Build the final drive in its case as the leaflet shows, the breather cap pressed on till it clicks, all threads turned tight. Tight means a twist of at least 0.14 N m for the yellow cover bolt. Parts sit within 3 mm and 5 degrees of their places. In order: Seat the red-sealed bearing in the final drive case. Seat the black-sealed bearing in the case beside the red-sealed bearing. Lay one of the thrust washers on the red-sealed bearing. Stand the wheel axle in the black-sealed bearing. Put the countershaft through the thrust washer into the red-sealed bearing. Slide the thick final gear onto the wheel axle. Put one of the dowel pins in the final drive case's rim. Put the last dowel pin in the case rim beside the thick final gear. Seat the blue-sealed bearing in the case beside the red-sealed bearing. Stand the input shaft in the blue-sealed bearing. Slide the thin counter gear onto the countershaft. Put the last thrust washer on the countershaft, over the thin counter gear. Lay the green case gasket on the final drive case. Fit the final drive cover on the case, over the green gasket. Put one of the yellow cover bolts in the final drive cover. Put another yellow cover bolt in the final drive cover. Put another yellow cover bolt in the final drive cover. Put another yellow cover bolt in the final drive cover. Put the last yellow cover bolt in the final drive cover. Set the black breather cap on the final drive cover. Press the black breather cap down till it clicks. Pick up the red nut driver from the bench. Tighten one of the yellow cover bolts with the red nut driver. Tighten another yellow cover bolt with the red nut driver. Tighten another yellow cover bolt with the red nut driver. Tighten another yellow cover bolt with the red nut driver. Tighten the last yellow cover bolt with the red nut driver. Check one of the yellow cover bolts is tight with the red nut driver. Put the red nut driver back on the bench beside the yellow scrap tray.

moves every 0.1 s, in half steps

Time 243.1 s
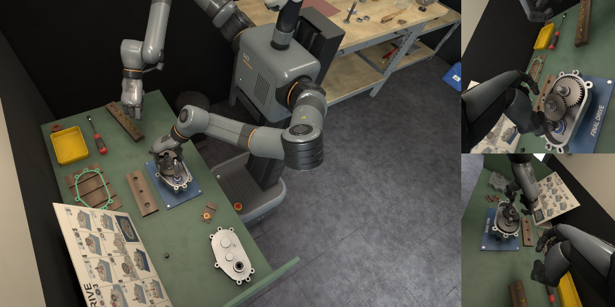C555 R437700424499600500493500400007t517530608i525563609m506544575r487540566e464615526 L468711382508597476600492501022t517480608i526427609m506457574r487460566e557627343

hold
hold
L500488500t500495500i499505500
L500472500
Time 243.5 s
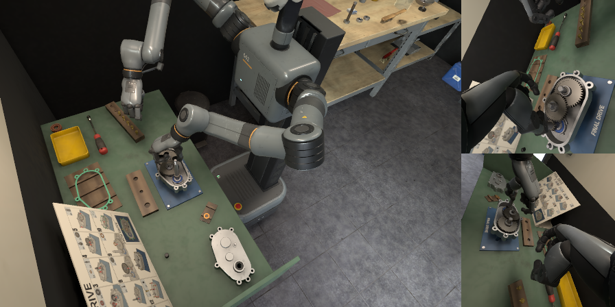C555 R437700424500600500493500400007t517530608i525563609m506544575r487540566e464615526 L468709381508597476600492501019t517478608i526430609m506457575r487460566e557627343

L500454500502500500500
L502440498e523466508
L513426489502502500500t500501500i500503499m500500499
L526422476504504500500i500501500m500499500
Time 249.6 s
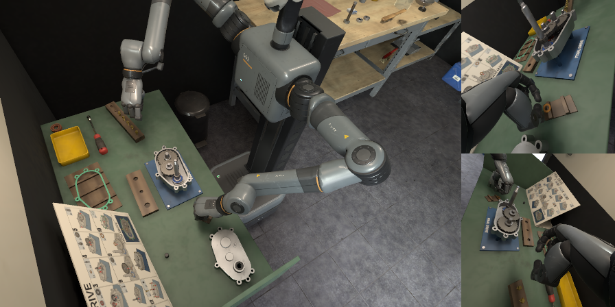C555 R437700424499600500493500400007t517530608i525563609m506544575r487540566e464615526 L504736346500600501599500485000t517464608i525446609m506456575r487460567e601636341

Lt500502500i501495500
Lt500509500i501488500
Lt500513501i502485500
hold
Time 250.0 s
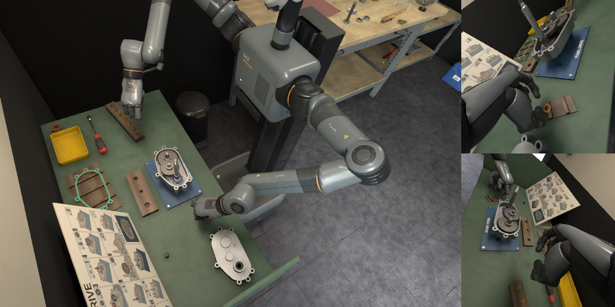C555 R437700424499600500493500400007t517530608i525563609m506544575r487540566e464615526 L504736345500600501599500485010t517472608i526435609m506456575r487460567e601636341

Lt500505500
hold
hold
L498512500
L496524500500502500500
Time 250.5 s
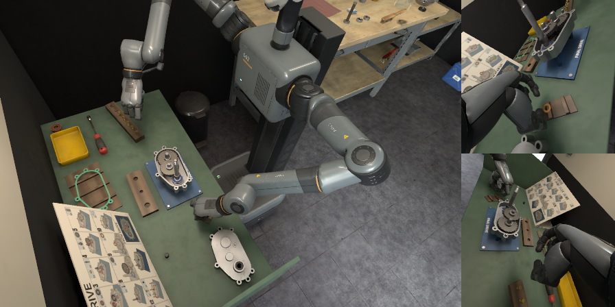C555 R437700424499600500493500400007t517530608i525563609m506544575r487540566e464615526 L504737345500600501599500485014t517475608i526432609m506456575r487460567e600637341

L496530500
L496528498
L498524498
L500518498
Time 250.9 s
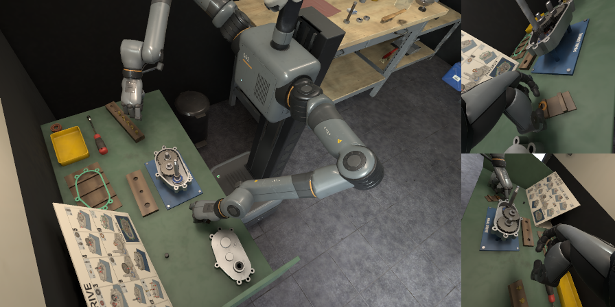C555 R437700424499600500493500400007t517530608i525563609m506544575r487540566e464615526 L503743345500600501599500485014t517475608i526432609m506456575r487460567e597640339

L500514500
L500512500
L500506500
hold
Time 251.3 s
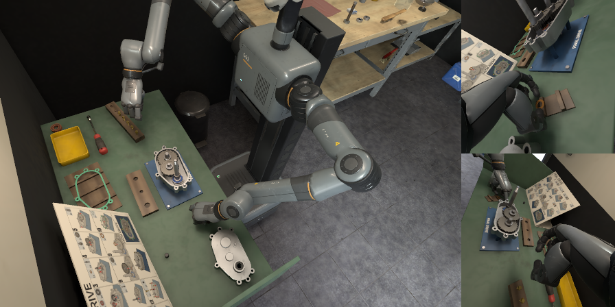C555 R437700424499600500493500400007t517530608i525563609m506544575r487540566e464615526 L503746345500600501599500485014t517475608i526432609m506456575r487460567e596641338

hold
L500498500
L500496500t500498500i500502500
L502496498m500500499r500500499
L504498498t500497499i500503499m500500497r500500497
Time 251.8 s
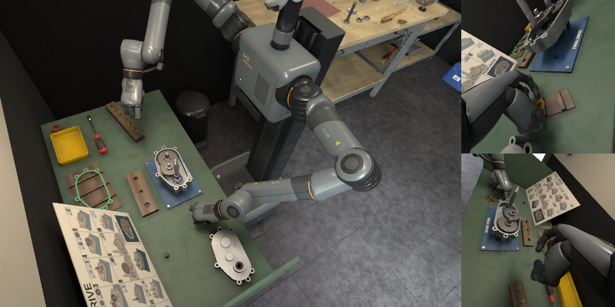C555 R437700424499600500493500400007t517530608i525563609m506544575r487540566e464615526 L503745345500600501599500485013t517474608i526433609m506456575r487460567e596641338

Lt500501500i500501500m500500501r500499500
L502500500t500498499i500502499m500500499r500500499
Lt500500501i500500501m500500502r500500502
Lt500499500i500501500m500500501r500500501
Li500499501r500500501
hold
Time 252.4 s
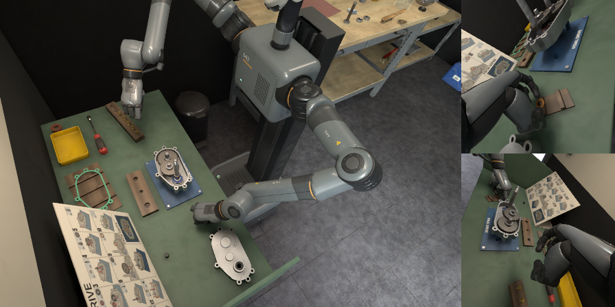C555 R437700424499600500493500400007t517530608i525563609m506544575r487540566e464615526 L504745345500600501599500485010t518472607i526435609m506456575r487459567e597641339

hold
L500502500
L500504500
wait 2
Lt500498500i500503500
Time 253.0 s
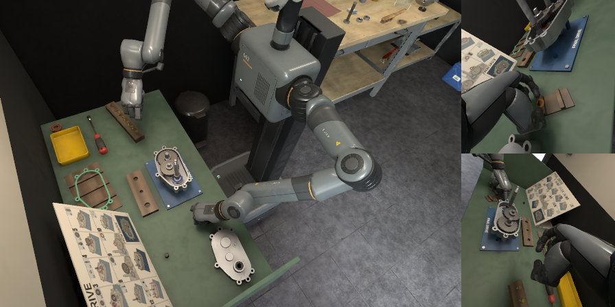C555 R437700424499600500493500400007t517530608i525563609m506544575r487540566e464615526 L504746345500600501599500485010t518472607i526435609m506456575r487459567e597641338

Lt500495500i500505500
hold
Li500505500
Lt500503500i500501499
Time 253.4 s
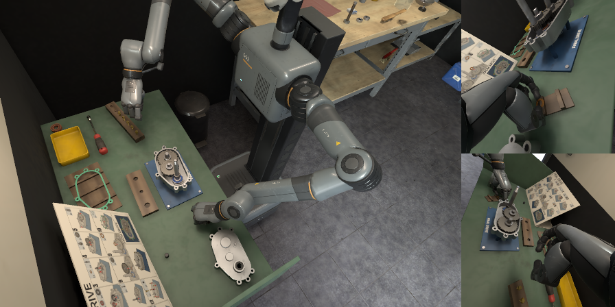C555 R437700424499600500493500400007t517530608i525563609m506544575r487540566e464615526 L504746345500600501599500485005t517469608i525438609m506456575r487459567e597641338

L500502500t500500499i500503498m500500498r500500499
Lm500500497r500500497
Lt500498499i500503499
Lm500500497r500500497
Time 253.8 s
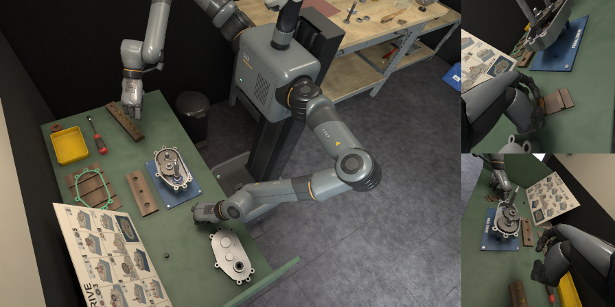C555 R437700424499600500493500400007t517530608i525563609m506544575r487540566e464615526 L504746345500600501599500485006t517470607i525440608m506456572r487459564e596641338

Lm500500497r500500497
L500500500t501497499m500500497
Lm500500497r500500497
Li500503499m500500497r500499498
hold
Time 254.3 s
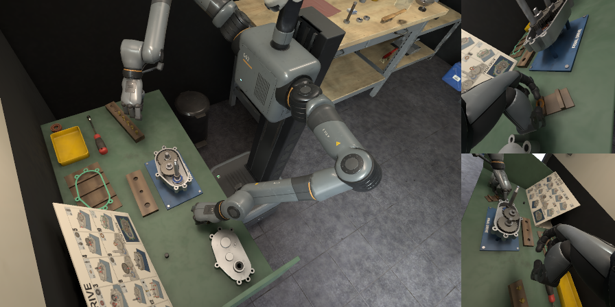C555 R437700424499600500493500400007t517530608i525563609m506544575r487540566e464615526 L504746345500600501599500485006t517470607i525440609m506456568r487459560e596641338

L500498500
L500494500
L500490500
L500486500
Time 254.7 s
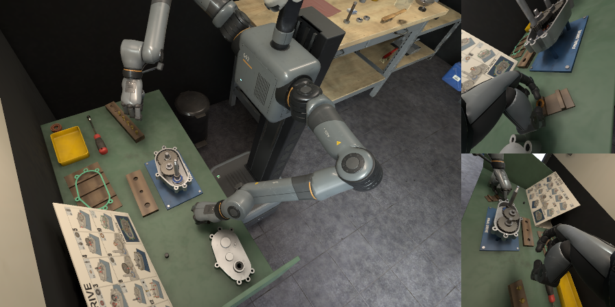C555 R437700424499600500493500400007t517530608i525563609m506544575r487540566e464615526 L504745345500600501599500485006t517471607i525440609m506456567r487459560e597640339

L500484500
L500484502
L500492502
hold
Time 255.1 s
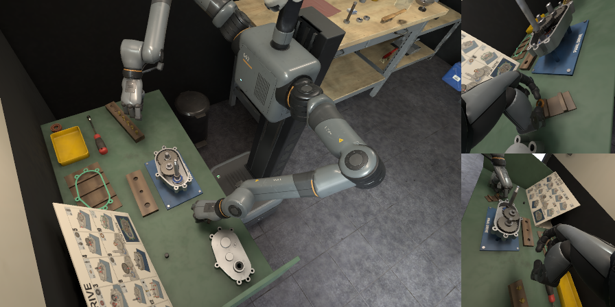C555 R437700424499600500493500400007t517530608i525563609m506544575r487540566e464615526 L504742345500600501599500485006t517471607i525440609m506456567r487459560e598639339

hold
L492492497500504500500
L484482497500508500500e490492499
L476472496500514500500e486488499
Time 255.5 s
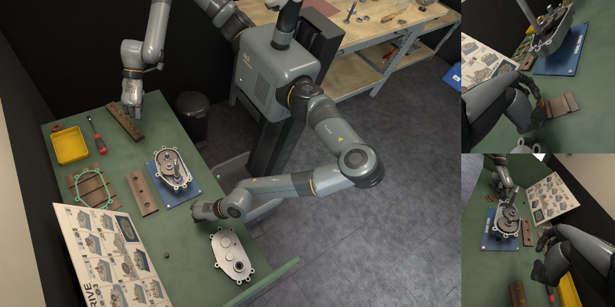C555 R437700424499600500493500400007t517530608i525563609m506544575r487540566e464615526 L502740344500600501598500482006t517471607i525440609m506456567r487459560e597638339

L470464496498520500500
L458450495498526500500
L452442494500530500500
L446436496500534500500
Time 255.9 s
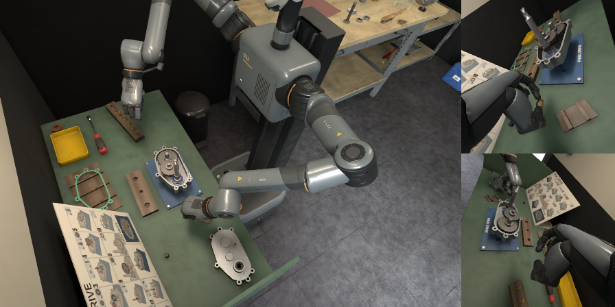C555 R437700424499600500493500400007t517530608i525563609m506544575r487540566e464615526 L494730343499600500593500464006t517471607i525440609m506456567r487459560e591635339

L444436494500536500500
L444436494500536502500
L446440494500534502500
L444448492498534502500
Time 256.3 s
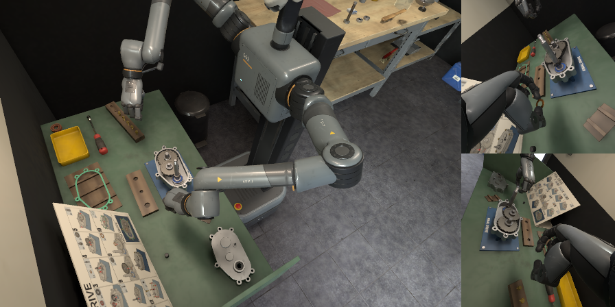C555 R437700424499600500493500400007t517530608i525563609m506544575r487540566e464615526 L482716342498600500580501440006t517471607i525440609m506456567r487459560e581635338

L440456492498534500500e428506501
L434472499500534500500e415508506
L433486509498534502500
L455498537498534502500
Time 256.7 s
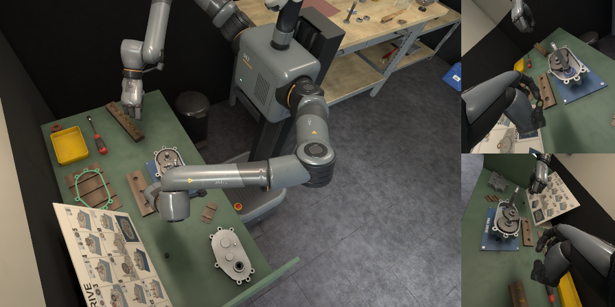C555 R437700424499600500493500400007t517530608i525563609m506544575r487540566e464615526 L468710341497600499562501421006t517471607i525440609m506456567r487459560e564637338

L483502565498534502500
L500504578498534502500
L506506583498534502500e481496507
L506512581498534500500
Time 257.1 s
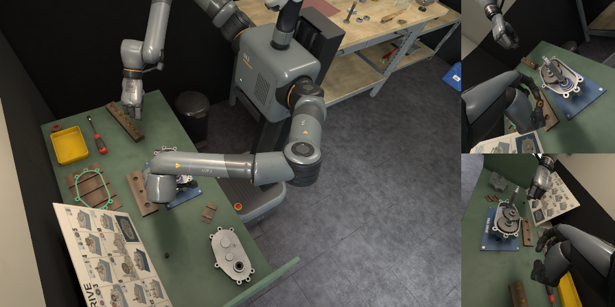C555 R437700424499600500493500400007t517530608i525563609m506544575r487540566e464616526 L466711357495600499539501408006t517471607i525440609m506456567r487459560e558638340

L504514579498534500500
L504516577498532500500
L506516575498530500500
L505512565498526502500e473500510
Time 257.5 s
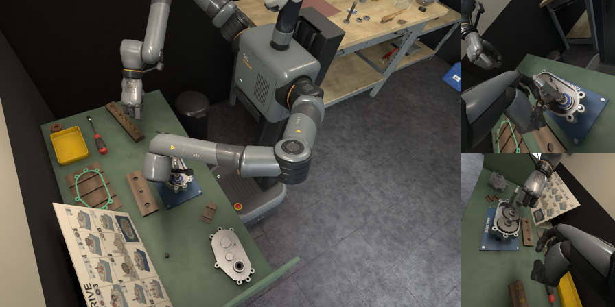C555 R437700424500600500493500400007t517530608i525563609m506544575r487540566e464616526 L467714374495600498515499401006t517471607i525440609m506456567r487459560e553640341

L504510552498522502500e475498510
L503506538500516500500e479500508
L502504526500510500500
L501502512500506500500
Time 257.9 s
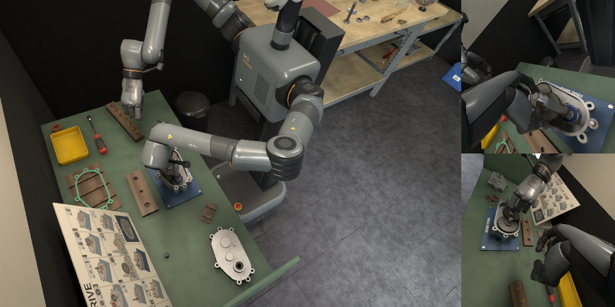C555 R437700424500600500493500400007t517530608i525563609m506544575r487540566e464616526 L467716383494600498503498400006t517471607i525440609m506456567r487458560e549639343

hold
L500500500
hold
hold
L500506500
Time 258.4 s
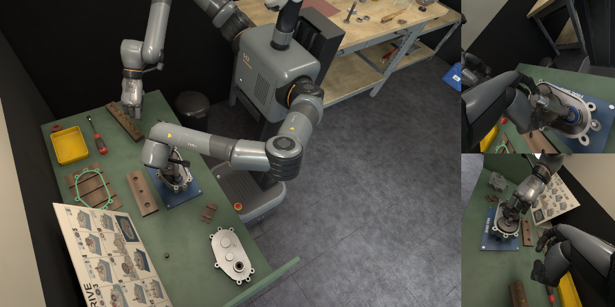C555 R437700424499600500493500400007t517530608i525563609m506544575r487540566e464616526 L467716383494600498502498400006t517471607i525440609m506456567r487458560e548639343

L502512500502500500500
L502512500
L500510500
L500510500
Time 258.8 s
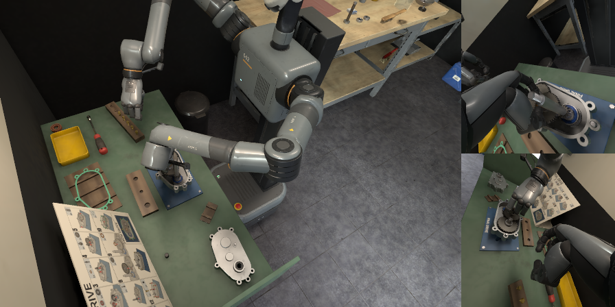C555 R437700424499600500493500400007t517530608i525563609m506544575r487540566e464616526 L467718383494600499502499400006t517471607i525440609m506456567r487458560e548641343

L500510500
L500510500
L500510500t500498500
Lt500499500i500501500
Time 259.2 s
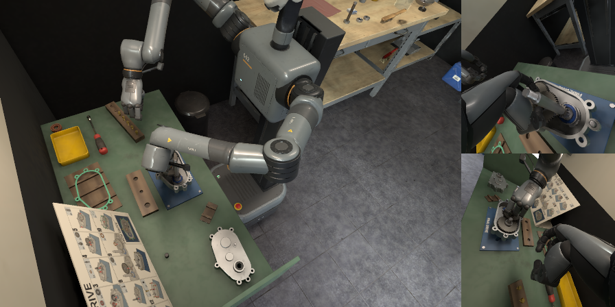C555 R437700424499600500493500400007t517530608i525563609m506544575r487540566e464616526 L467721383494600499502499400006t517471607i525440609m506456567r487458560e547642343

L500502500t500501500i500499500
Lt500502500i500498500
Lt500503500i500497500
Lt500505500i501493500m500500503r500501503
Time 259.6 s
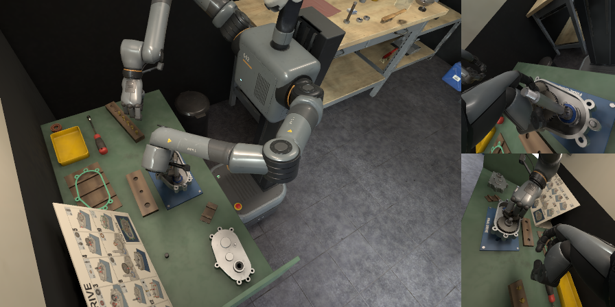C555 R437700424499600500493500400007t517530608i525563609m506544575r487540566e464616526 L467721383494600499502499400008t517472607i525438609m506456567r487458560e547642343

Lt500503500m500500505r500501505
Lm500500506r500501505
Lm500500505r500500504
L502494500
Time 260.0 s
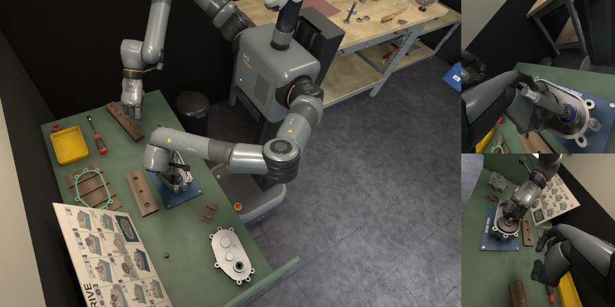C555 R437700424499600500493500400007t517530608i525563609m506544575r487540566e464616526 L467721383494600499502499400014t517475607i526432609m506456573r487460565e547642343

L502488500
L500482500m500500501r500500501
L500480500
L500476502
